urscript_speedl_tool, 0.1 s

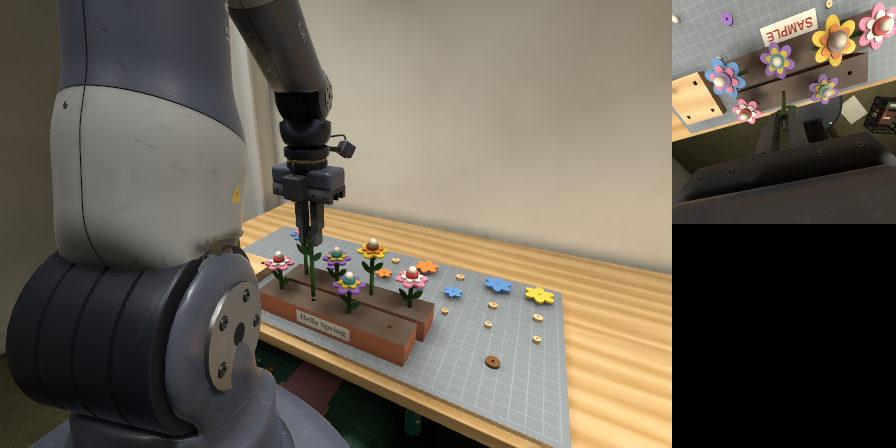R -46 240 510, 0 100 0, 86 0 -51, 15. Base. Camera 421, -1 39 92, 100 1 0

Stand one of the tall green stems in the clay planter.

speedl(in_tool([0.003, 0.002, 0.031, 0.00, 0.00, 0.00]), a=5)
rq_move(233)
set_base([0.000, 0.000, 0.00])
